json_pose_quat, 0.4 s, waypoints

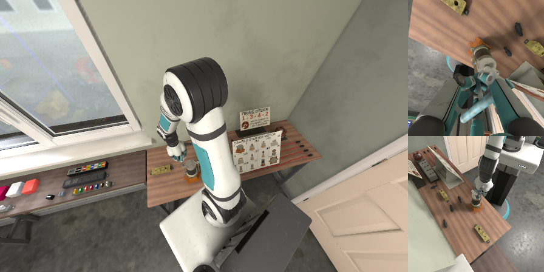R 413 -34 296, -11 -10 -99, -72 -68 15, 3, tips 0 -7 145, 10 -7 148, 8 9 148, 0 9 148, -5 0 148. Base. Camera 1 137 1008, 49 -42 -76, -65 -76 0
{"arm": {"position": [0.413, -0.034, 0.296], "rotation": [0.066, 0.916, -0.395, -0.031], "gripper": 0.003, "thumb": [0.000, -0.007, 0.145], "index": [0.010, -0.007, 0.148], "middle": [0.008, 0.009, 0.148], "ring": [0.000, 0.009, 0.148], "little": [-0.005, 0.000, 0.148]}, "base": [0.000, 0.000, 0.000]}

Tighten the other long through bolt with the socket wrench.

{"arm": {"position": [0.414, -0.034, 0.295], "rotation": [0.044, 0.778, -0.626, -0.047], "gripper": 0.027, "thumb": [0.005, 0.011, 0.132], "index": [-0.011, 0.010, 0.131], "middle": [-0.018, -0.018, 0.117], "ring": [0.015, -0.024, 0.120], "little": [0.025, 0.008, 0.123]}}
